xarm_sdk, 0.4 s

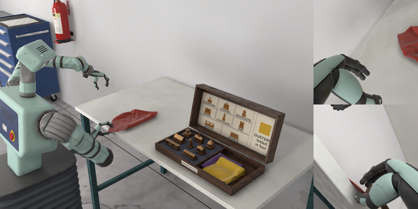R 470 30 7, 92 -26 -28, 29 -1 96, 19, tips 13 26 103, 18 55 104, 3 60 105. L 580 254 162, 14 -3 -99, -97 19 -14, 44, tips 13 -11 104, 18 -67 106, 3 -67 106. Base. Camera -414 -1411 953, 58 69 -43, 76 -66 -3
right.set_servo_cartesian([469.8, 29.6, 7.4, 106.5, 3.9, 75.7])
right.set_gripper_position(197)
right.move_thumb(12.5, 25.8, 102.8)
right.move_index(17.6, 54.6, 104.0)
right.move_middle(3.4, 59.7, 104.6)
left.set_servo_cartesian([579.6, 254.4, 162.2, -172.0, 0.0, -101.2])
left.set_gripper_position(464)
left.move_thumb(12.7, -10.8, 104.5)
left.move_index(17.9, -67.4, 105.7)
left.move_middle(3.4, -67.4, 105.7)
base.move(0.0, 0.0, 0.0)

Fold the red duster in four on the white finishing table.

right.set_servo_cartesian([467.5, 29.9, 7.3, 106.5, 3.9, 75.7])
right.set_gripper_position(145)
right.move_thumb(12.4, 27.2, 104.4)
right.move_index(17.6, 51.0, 105.3)
right.move_middle(3.4, 52.7, 105.1)
left.set_servo_cartesian([579.8, 254.4, 162.1, -172.0, 0.0, -101.2])
left.set_gripper_position(469)
left.move_thumb(12.3, -11.0, 104.5)
left.move_middle(3.4, -67.5, 105.7)
base.move(0.1, 0.0, 0.0)
